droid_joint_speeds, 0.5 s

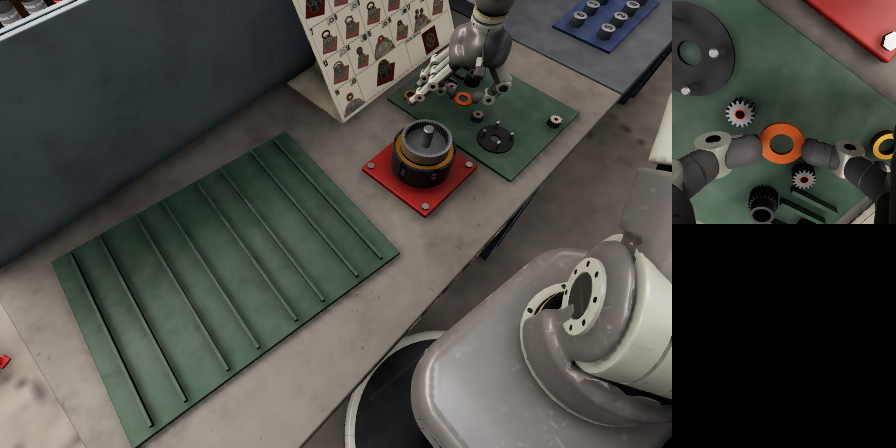R joints 55 46 24 96 -39 51 -70, 523 -351 46, 0 0 -100, 79 61 0, 30, tips 0 -30 159, 30 105 172, 0 24 160, -30 96 176. Torso joints 813. Base. Camera 137 269 670, 41 -29 -86, -60 -80 -2

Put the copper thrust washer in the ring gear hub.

[-0.03, -0.49, 0.13, 0.52, 0.15, -0.05, 0.19, 0.90, 0.000, 0.000, 0.000, 0.000, 0.000, 0.000, 0.000, 0.000, 0.000, 0.000, -0.002, 0.001, 0.000, 0.000, 0.000, 0.000]
